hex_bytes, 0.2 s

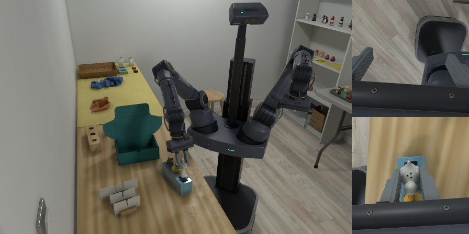R 39 770 988, 17 94 -31, -88 0 -48, 26. L 507 598 1067, 0 100 0, -91 0 41, 110. Base. Camera 917, 0 47 88, 100 -1 0

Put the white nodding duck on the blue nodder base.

79F7FD8DC800800800D90800800800800800800000800800800
